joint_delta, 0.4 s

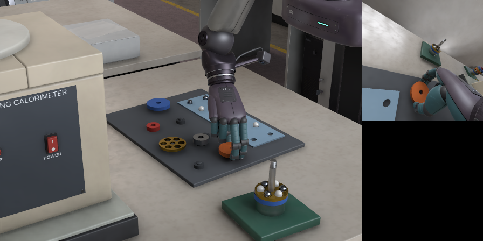R joints -32 63 -28 113 -70 -56 25, 434 153 29, 0 0 -100, 31 95 0, 51, tips 15 13 124, 24 79 125, 6 79 125, -10 40 63, -21 39 57. Torso joints 727. Base. Camera 1063 1104 631, -42 -80 -43, -88 47 -1

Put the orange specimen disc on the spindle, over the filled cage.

R495476493511484503514485t500515498i500491499m500491498r500500495l500501496 B500500500
